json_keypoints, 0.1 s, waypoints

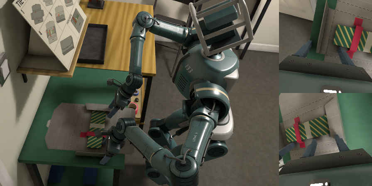R 434 114 42, 45 17 -87, 9 -98 -15, 61. L 423 327 17, 39 5 -92, 10 -100 -2, 87. Base. Camera 311 910 989, 0 -71 -71, -99 -10 10
{"right": {"points": [379.9, 93.2, 147.2, 430.6, 153.7, 48.3, 438.2, 74.4, 36.4]}, "left": {"points": [376.1, 320.4, 127.2, 428.2, 273.5, 16.1, 417.8, 379.8, 17.7]}, "base": [0.0, 0.0, 0.000]}

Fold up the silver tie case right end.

{"right": {"points": [382.1, 92.0, 145.5, 432.5, 152.7, 46.5, 440.1, 73.4, 34.5]}, "left": {"points": [376.9, 317.8, 113.0, 428.2, 274.3, 0.0, 417.2, 381.1, 5.0]}, "base": [0.1, -0.1, 0.000]}
